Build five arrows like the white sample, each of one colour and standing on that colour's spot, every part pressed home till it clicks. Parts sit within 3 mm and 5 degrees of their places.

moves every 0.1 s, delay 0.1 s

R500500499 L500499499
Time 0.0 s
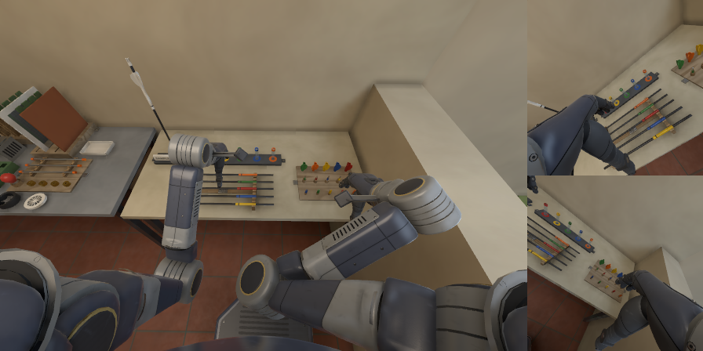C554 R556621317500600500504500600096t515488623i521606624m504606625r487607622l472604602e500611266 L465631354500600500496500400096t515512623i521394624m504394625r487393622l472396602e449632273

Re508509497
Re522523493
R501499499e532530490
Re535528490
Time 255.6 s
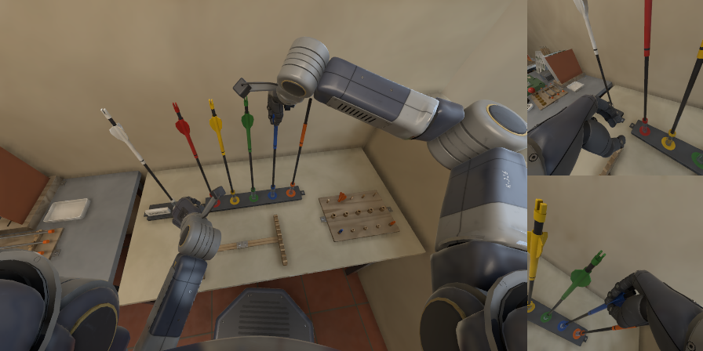C554 R508591367504600507485494599000t518543622i527550624m507556624r490543556l478542551e584558314 L449646326512588545588512454022t516472625i524434625m507435626r490460566l479461560e443629220

R500517500t505538475i491479489m498477487
R500522500t505539473i490479488m497476486
R501522499
R502522499i492478488
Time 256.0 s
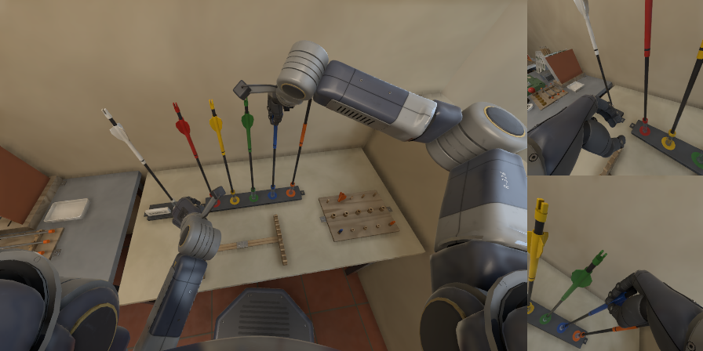C554 R508592368503600509485492599000t517544621i525550625m505556624r490543556l478542551e585560314 L449645327512588545588512454022t516472625i524434625m507435626r490460566l479461560e443629221

Ri492478487
hold
R502518500t503531482i494482491m500481491
R502500500t501511496i498494498m500493498e498494501 Le500499500
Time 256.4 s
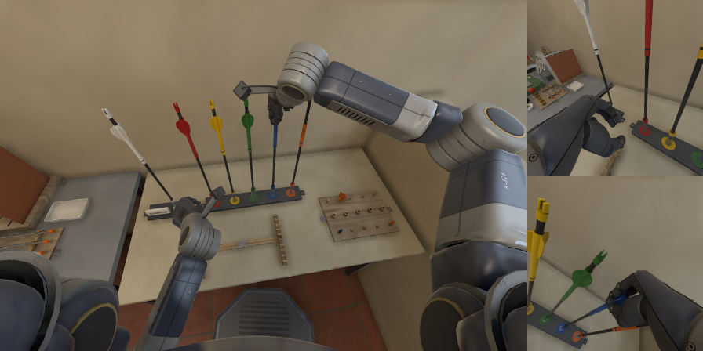C554 R508592367503600509485492598000t517544621i525551625m505556624r490543556l478542551e585560314 L449645327512588545588512454022t516472625i524434625m507435626r490460566l479461560e443629221

R502482501t500499500i500501500m501500500e497486501
R500480502t501498500i501501500m501501499e497489501
R499488498t501497499i500502499m501502498e497494501
R499492497t500496500i500503500m500502499e499495500
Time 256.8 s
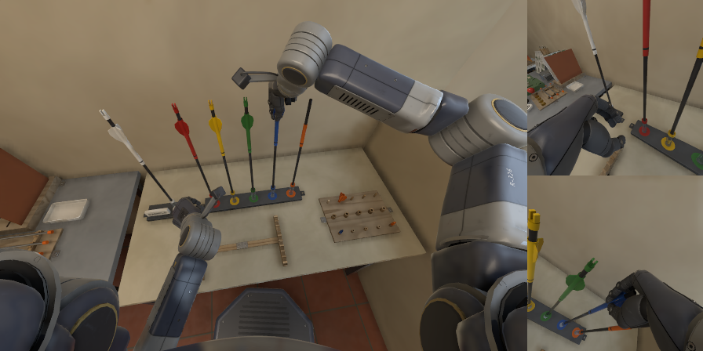C554 R509588366504600505485496599000t517542621i526554625m505560625r490543556l478542551e584556312 L449646326512589545588511454022t516472625i524434625m507435626r490460566l479461560e443629218

R500491499t499489502i499514500m501508500r500500503l500498504
Rt498488503i499515500m501509500r500499504l500499503
R500496500i498514499m502509500r500498507l501498506
R500489499t499494501i498505499m501503500r500499504l500499503
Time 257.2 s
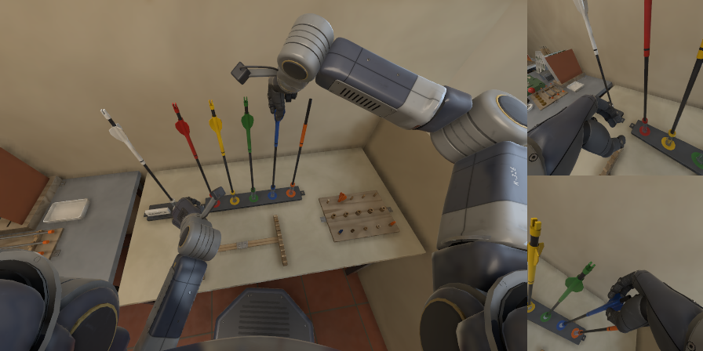C554 R509585367504600506485495599024t516531624i525569625m506570625r490542560l478540554e583554313 L449646326512589545588511454022t516472625i524434625m507435626r490460566l479461560e443629219

R500479499i499499500m501497500r499501504l500500503
R500468498i499496501r500500502l500500502
R500461496i500497501r500500502
R504467491m500498500e500482497
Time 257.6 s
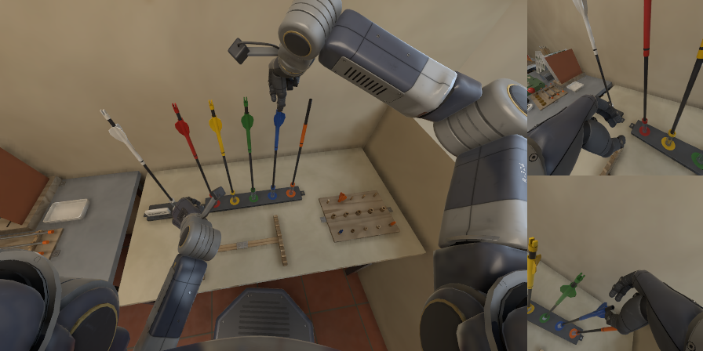C554 R509574367504600506485495599025t515528624i524568625m507568625r490541564l478540558e582551313 L449646326512589545588511454022t516472625i524434625m507435626r490460566l479461560e443629219

R510478484r500499501l500500501e509486493
R519491473r500499501
R527502464499500500500r500499501
R533513462
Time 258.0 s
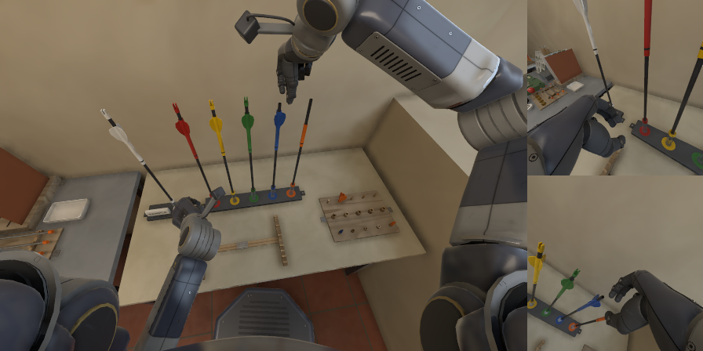C554 R515567358504600506485495599024t515528624i524567626m507566625r490540565l478540559e586545310 L449646326512589545588511454022t516472625i524434625m507435626r490460566l479461560e443629219

R535522465499500501500r500500501l501499501
R535532472e537526474
R533539481e536530471
R530544490498500500500e529534471 Le500501501
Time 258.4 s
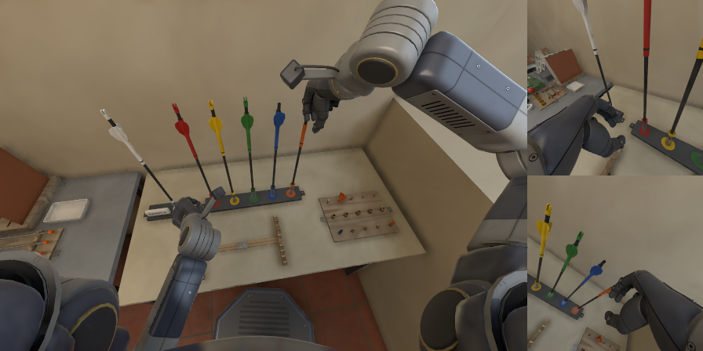C554 R529578345503600505485495599024t515528624i524567626m507566625r490540566l479539560e602554301 L449646326512589545588511454022t516472625i524434625m507435626r490460566l479461560e443629219

R528547496e524535471
R527548500499500500500e522536468
R526548501499500501500e517535467
R526548501e513535466
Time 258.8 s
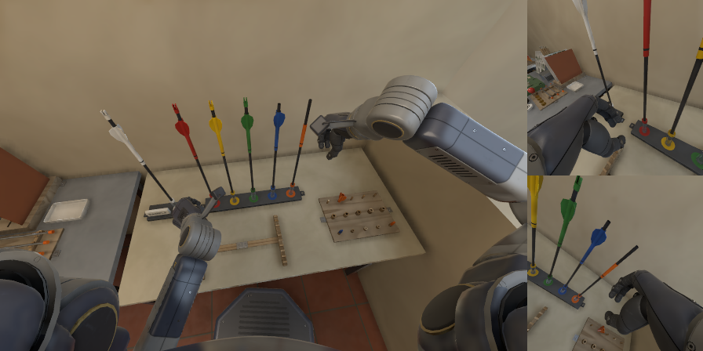C554 R542599343502600503485497599024t515528624i524567626m507566625r490540566l479539560e613569287 L449646326512589545588511454022t516472625i524434625m507435626r490460566l479461560e443629219

R526548500e510531465
R525548500500500500500e508528464
R525548499e505526464
R525548495499500500500e503525463
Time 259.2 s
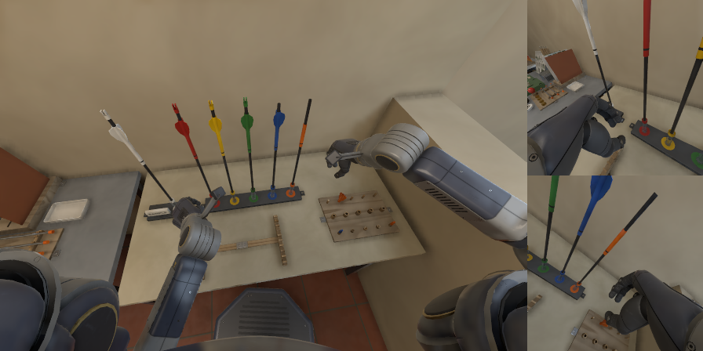C554 R555624344502600502485498599024t515528624i524567626m507566625r490540566l479539560e618586268 L449646326512589545588511454022t516472625i524434625m507435626r490460566l479461560e443629219

R524548491499500501500e501523462
R522548487e499520462
R520547482e497517462
R519545477
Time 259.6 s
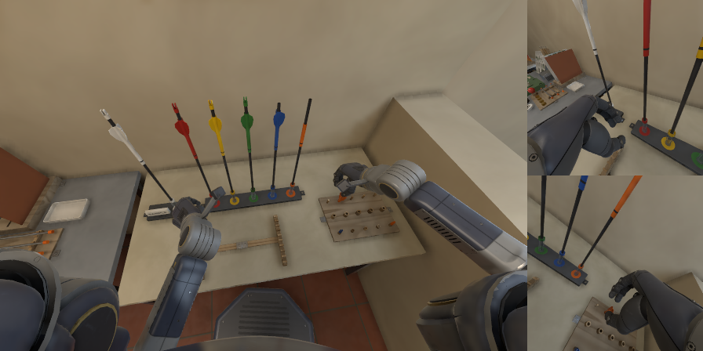C554 R564642340501600501485499599024t515528624i524567626m507566625r490540566l479539560e618593255 L449646326512589545588512454022t516472625i524434625m507435626r490460566l479461560e443629219

R517544474499500500500
R516545473
R515545475
R512543480
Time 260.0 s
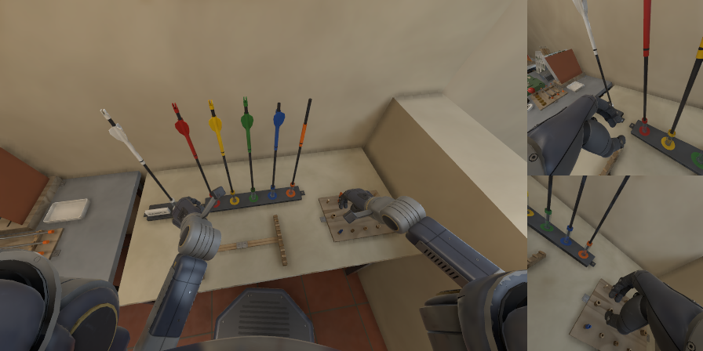C554 R572663329500600500485500599024t515528624i524567626m507566625r490540566l479539560e616599238 L449646326512589545588512454022t516472625i524434625m507435626r490460566l479461560e443629219

R507540486
R503531493
R501522498
R499511499
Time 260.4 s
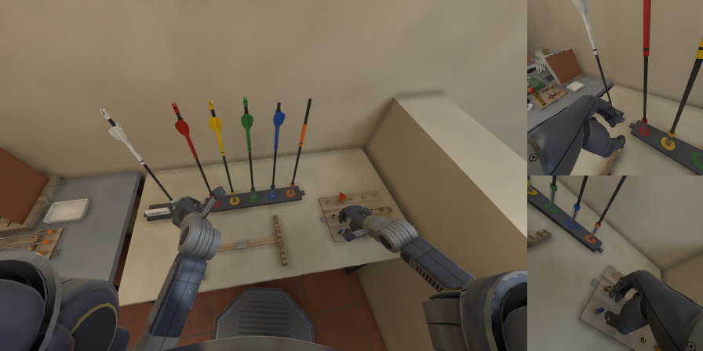C554 R574678324500600500485500599024t515528624i524567626m507566625r490540566l479539560e611603231 L449646326512589545588512454022t516472625i524434625m507435626r490460566l479461560e443629220

R499503499500500500500
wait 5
R499499500
hold
hold
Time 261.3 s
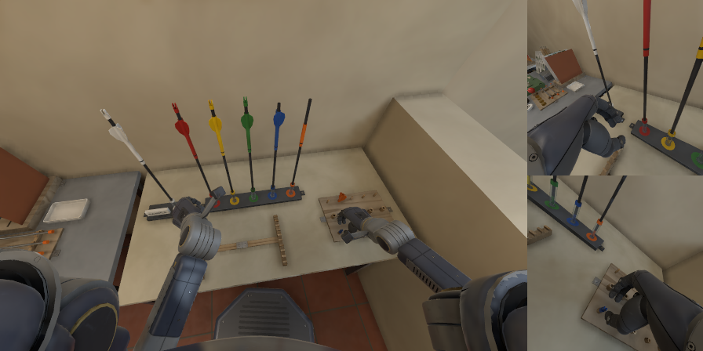C554 R574680324500600500485500599024t515528624i524567626m507566625r490540566l479539560e611604231 L449646326512589545588512454022t516472625i524434625m507435626r490460566l479461560e443629220

hold
R500506499
R500513499
R500517499
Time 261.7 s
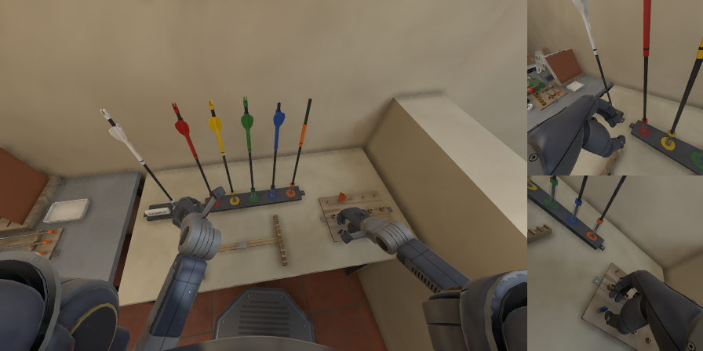C554 R575682324500600500485500599024t515528624i524567626m507566625r490540566l479539560e610605232 L449646326512589545588512454022t516472625i524434625m507435626r490460566l479461560e443629220

R500518498
R500516499
R500512499
R499506499
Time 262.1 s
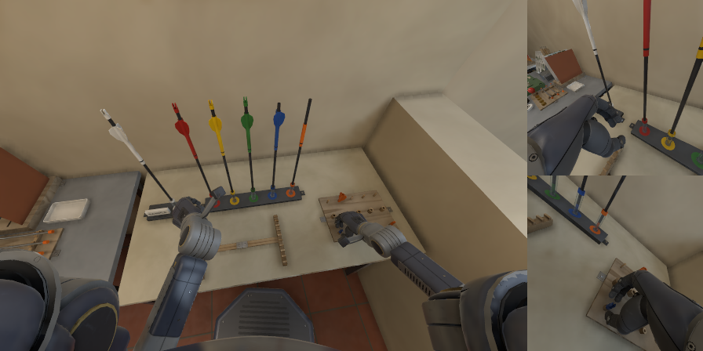C554 R575690324500600500485500599024t515528624i524567626m507566625r490540566l479539560e608608232 L449646326512589545588512454022t516472625i524434625m507435626r490460566l479461560e443629220

R499502499
hold
hold
Rt500502501i500495500m500497501
Rt500503501m500496501
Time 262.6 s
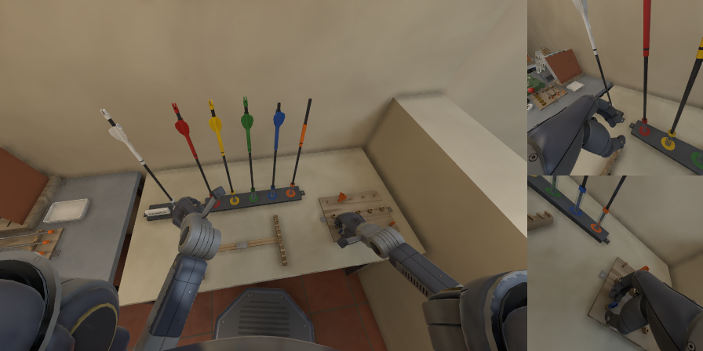C554 R575691324500600500485500599024t515528624i524567626m507566625r490540566l479539560e608609233 L449646326512589545588512454022t516472625i524434625m507435626r490460566l479461560e443629220

Rt500504500i500494500m500495500
Rt500505500i500494500m500494500
Rt500505500i500494500m500494500
Ri500494500m500494500
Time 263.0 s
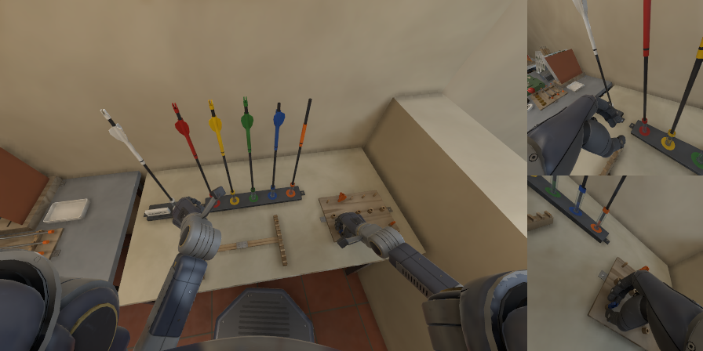C554 R575691324500600500485500599012t516532624i524559626m507560626r490540566l479539560e608609233 L449646326512589545588512454022t516472625i524434625m507435626r490460566l479461560e443629220

Rt499505500i500494500m500494500
Rt499505500i500494500m500494500
Rt500503499i499498499m499498499
Rt501508497i499497498m499497497r500500498l500500499
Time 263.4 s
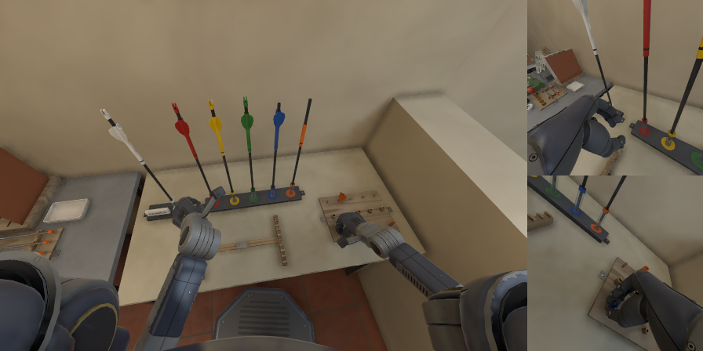C554 R575691324500600500485500599004t515535625i524553626m507554627r490540566l479539560e608609233 L449646326512589545588512454022t516472625i524434625m507435626r490460566l479461560e443629220

Rt502514495i498495497m499495496r500500497l500500497
Rt502515494i498494497m500494496l501500497
R500497499t501512496m500494498r500500497
R500489500t501509497i499495498m500495498r500500497l501501497
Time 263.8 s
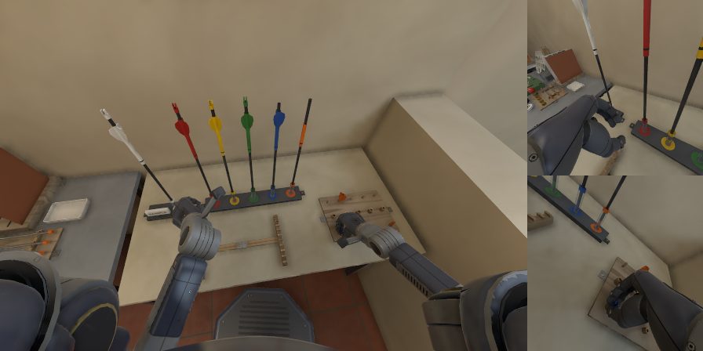C554 R575691324500600500485500599001t516538624i524554625m506554625r490540563l479539557e608609233 L449646326512589545588512454022t516472625i524434625m507435626r490460566l479461560e443629220

R499479500i499494498
R498468502r500500497
R497460505r500500497l500500498
R492456510e513485510
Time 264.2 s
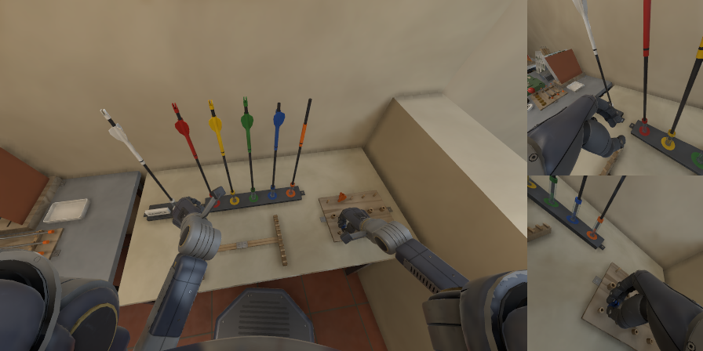C554 R574680325500600500485500599002t516537624i524554625m507554625r490540560l479540554e610605232 L449646326512589545588512454022t516472625i524434625m507435626r490460566l479461560e443629220

R489454516r500501497l500500498
R486454520
R485454522
R485453522t500509497r499501499l500501499
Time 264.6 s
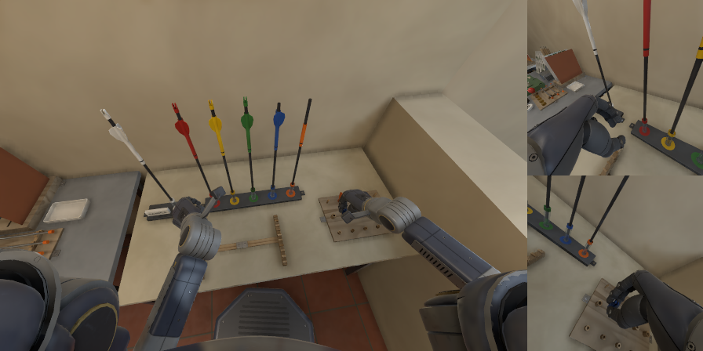C554 R570660333500600500485500599002t516537624i524554625m507554625r491541557l479540552e615600239 L449646326512589545588512454022t516472625i524434625m507435626r490460566l479461560e443629219

R484452520e508485534
R483452517e507482534
R481452514r500502499l500501499e505482534
R480451510e503481534
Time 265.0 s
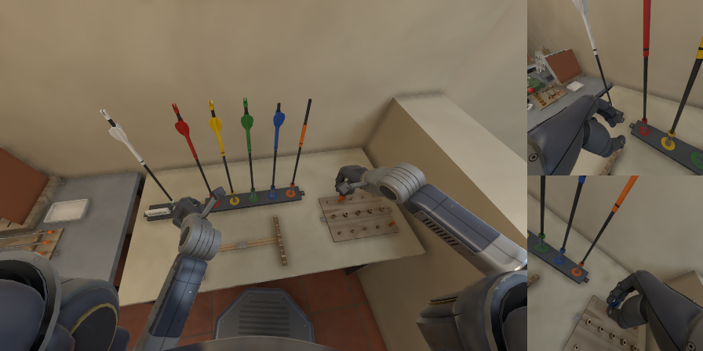C554 R563640341500600500485500599002t515537624i524554625m507554625r490542557l479541551e618595254 L449646326512589545588512454022t516472625i524434625m507435626r490460566l479461560e443629219

R478451507e501480534
R477451504e499478534
R476452500500500501500e497474533
R475452498e495472533
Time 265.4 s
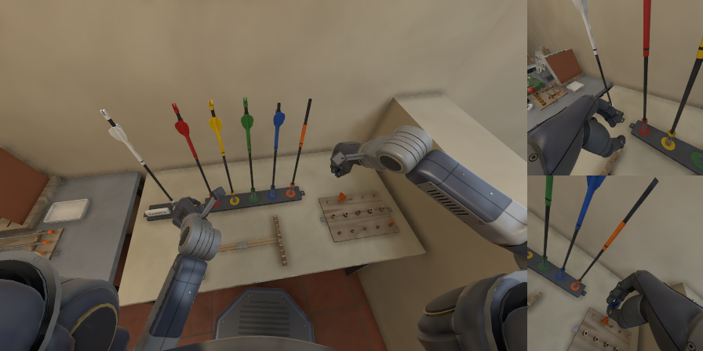C554 R553618344500600500485500599002t515537624i524554625m507554625r490543556l478542551e618585269 L449646326512589545588512454022t516472625i524434625m507435626r490460566l479461560e443629219

R475452497e492470533
R475452497e490469532
R475452498t501510497m499494497e486468532
R475452498t501511497i498494498e484467530
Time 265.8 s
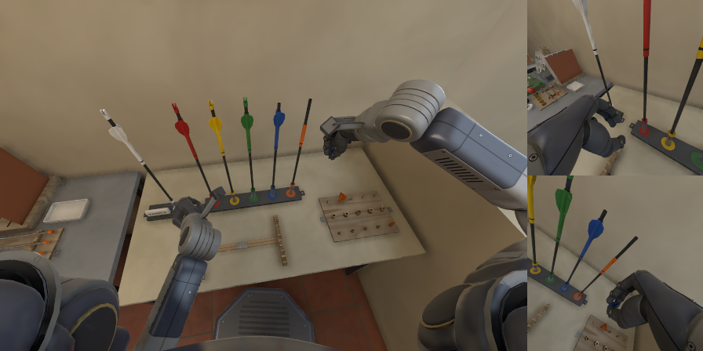C554 R543597343500600500485500599002t515537624i524553625m506554625r490543556l478542551e615572283 L449646326512589545588512454022t516472625i524434625m507435626r490460566l479461560e443629219

R474453498e481466529
R473454501e477465527
R472455505t501509497m500495498e475466525
R470459513i499494498m500496498e470470525
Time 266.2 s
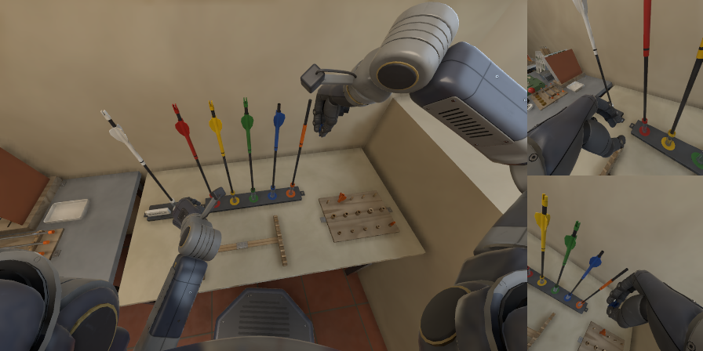C554 R531577344500600500485500599002t515537624i523554626m506554625r490543556l478542551e607557296 L449646326512589545588512454022t516472625i524434625m507435626r490460566l479461560e443629219

R468465521e466473524
R469477531e465480522
R471488538t501510497m500495498e465488520
R475494537t501512496i498493497m500494497e470494516
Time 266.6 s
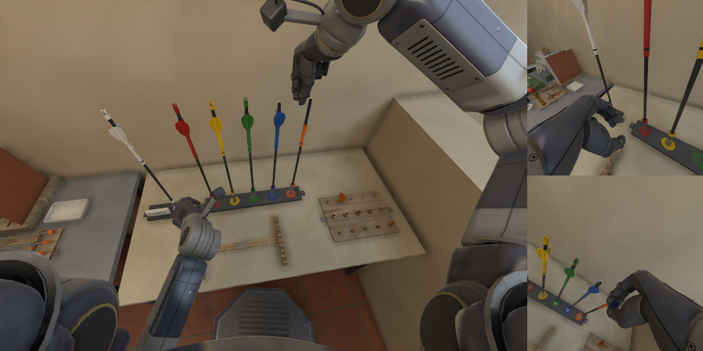C554 R516563357500600499485501599002t515537624i524553626m506554625r490543556l478542551e589544308 L449646326512589545588512454022t516472625i524434625m507435626r490460566l479461560e443629219

R480498531t501513495e475497512
R488504520
R494508510
R498506504t501511497
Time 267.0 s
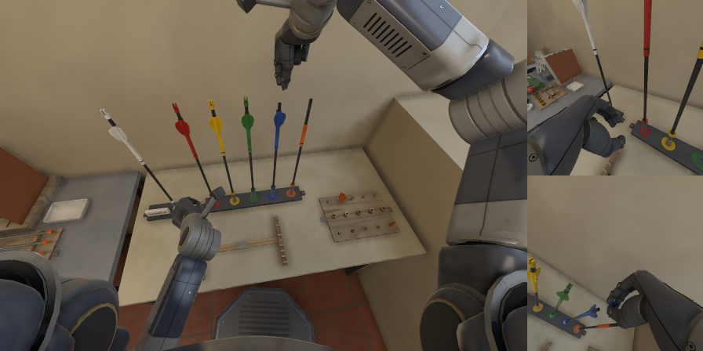C554 R510564367500600499485500599001t515537624i524553625m506554625r490543556l478542551e581543312 L449646326512589545588511454022t516472625i524434625m507435626r490460566l479461560e443629219

Rt500508498i499495498m500496498
hold
Rt501509497
hold
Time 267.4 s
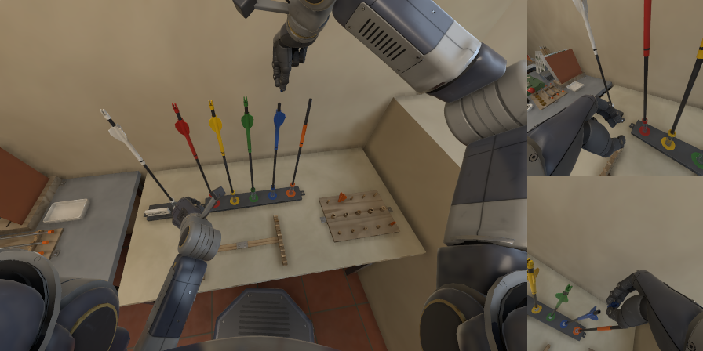C554 R510565368499600500485500599002t515537624i524553625m507554625r490543556l478542551e581544312 L449646326512589545588511454022t516472625i524434625m507435626r490460566l479461560e443629219

hold
R501500498
hold
hold
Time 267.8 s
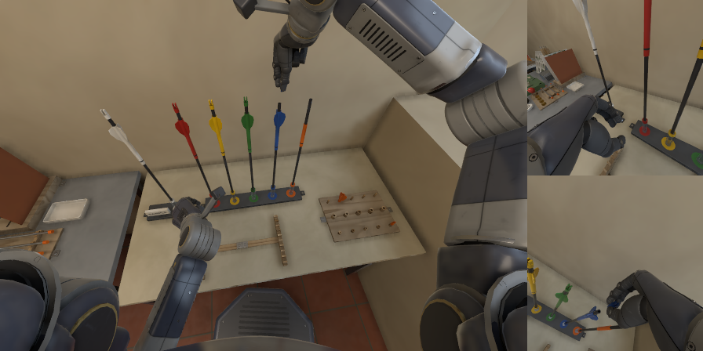C554 R510565368499600500485500599002t515537624i524553625m507554625r490543556l478542551e581544312 L449646326512589545588511454022t516472625i524434625m507435626r490460566l479461560e443629219

hold
R498505494503498500500
R496511490505497500500
R497513492504497500500
R499512495
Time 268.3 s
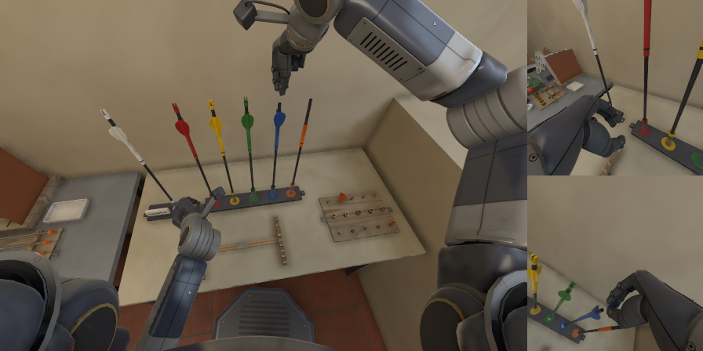C554 R509567366499600504483496598002t515537624i524553625m507554625r490543556l478542551e583546312 L449646326512589545588511454022t516472625i524434625m507435626r490460566l479461560e443629219

R499507497
R500502499
hold
hold
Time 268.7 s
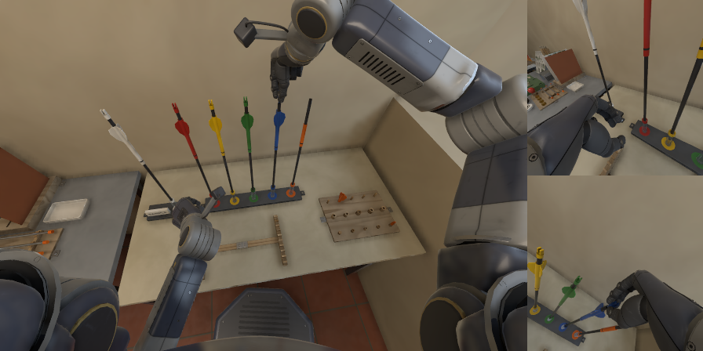C554 R509571365499600505481495598002t515537624i524553625m507554625r490543556l478542551e584548312 L449646326512589545588511454022t516472625i524434625m507435626r490460566l479461560e443629219

R500501499
R500502499
R500504499501501499500
R500504499
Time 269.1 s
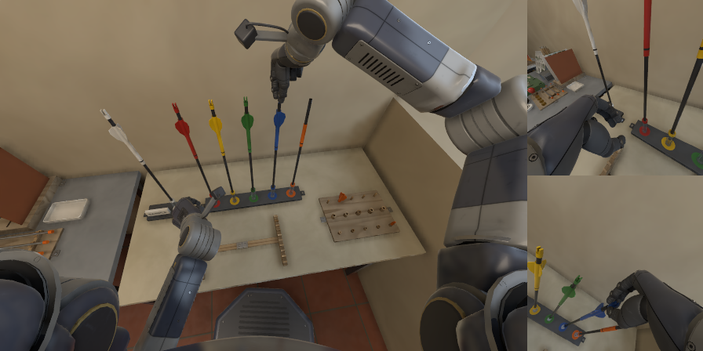C554 R509571365499600505481495598002t515537624i524553625m507554625r490543556l478542551e584549312 L449646326512589545588511454022t516472625i524434625m507435626r490460566l479461560e443629219

R499503498500500500500
hold
hold
hold
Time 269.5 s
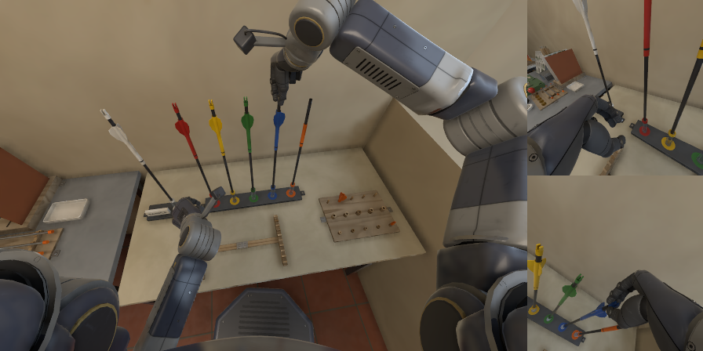C554 R509573365500600506482495598002t515537624i524553625m507554625r490543556l478542551e584549312 L449646326512589545588511454022t516472625i524434625m507435626r490460566l479461560e443629219

R500501501
R500503504499499499500
R500505503
R500506500
R500507498
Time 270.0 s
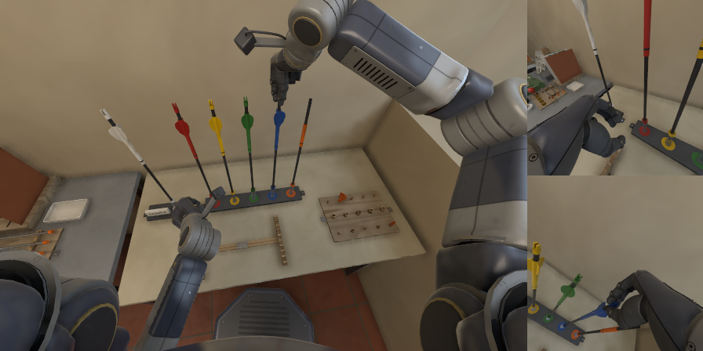C554 R509574367501600505481496598002t515537624i524553625m507554625r490543556l478542551e584550312 L449646326512589545588511454022t516472625i524434625m507435626r490460566l479461560e443629219

R500509498t501512496i499494498m499495498e503502499
Rt502513496i498494498m499494498
Rt502513496i498493498
R501507500i498493497
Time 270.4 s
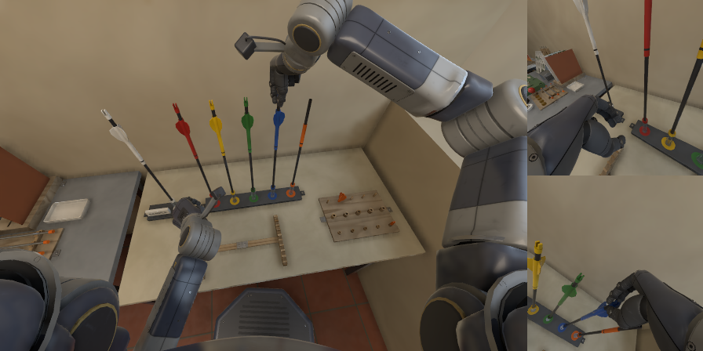C554 R509575367500600505481495598000t515538624i524553625m506554625r490543556l478542551e584550313 L449646326512589545588512454022t516472625i524434625m507435626r490460566l479461560e443629220

Rm500494497
hold
R501504498
R501500498
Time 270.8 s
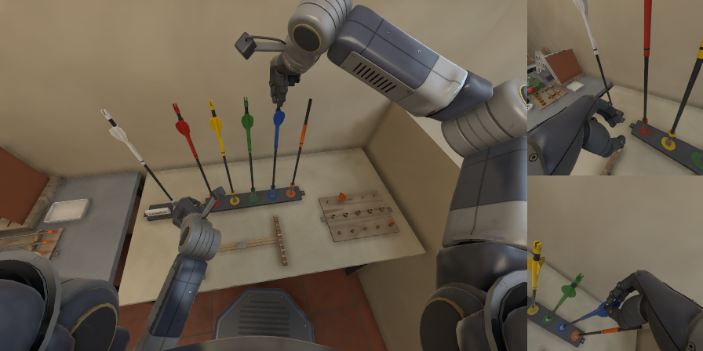C554 R509575367500600505481495598000t515538624i524553625m506554624r490543556l478542551e584550312 L449646326512589545588511454022t516472625i524434625m507435626r490460566l479461560e443629219

R500496499
R500493499
R500492498t501510497i498494498m500495498
Rt500508497i498495498
